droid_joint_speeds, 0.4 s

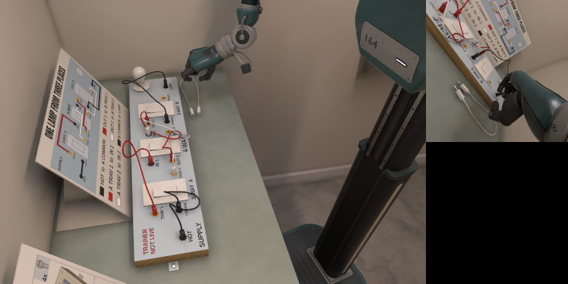R joints -4 95 -70 112 -47 -50 127, 292 -490 98, 21 -35 -92, 97 -1 23, 13, tips 17 27 107, 17 67 108, 6 43 74, -10 40 66, -22 39 59. Torso joints 898. Base. Camera 609 394 787, -28 -63 -72, -92 39 1

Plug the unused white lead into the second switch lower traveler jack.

[0.07, -0.05, -0.01, -0.04, 0.49, 0.29, 1.06, 0.87, 0.000, 0.000, 0.000, 0.000, 0.000, 0.000, 0.000, 0.000, 0.000, 0.000, 0.000, 0.000, 0.000, 0.000, 0.000, 0.000, 0.000, 0.000, 0.000]
